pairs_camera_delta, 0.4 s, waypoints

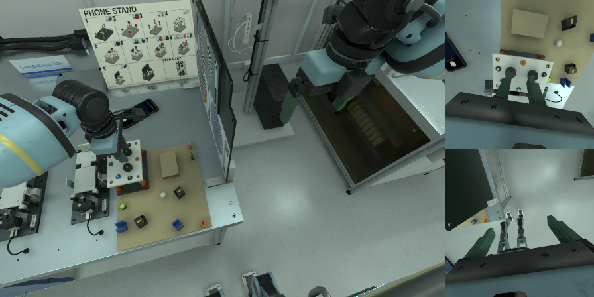R 176 -76 405, -4 50 87, 95 -24 18, 110. L -280 12 585, -3 49 87, 16 86 -48, 32. Base. Camera 655, 4 -50 -87

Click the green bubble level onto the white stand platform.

R: position x=+0 y=+0 z=+0 | L: position x=+7 y=+32 z=-2 rotation rx=+0.4 ry=-12.7 rz=-20.9 | base forward=+0 left=+0 turn_left=+0.0
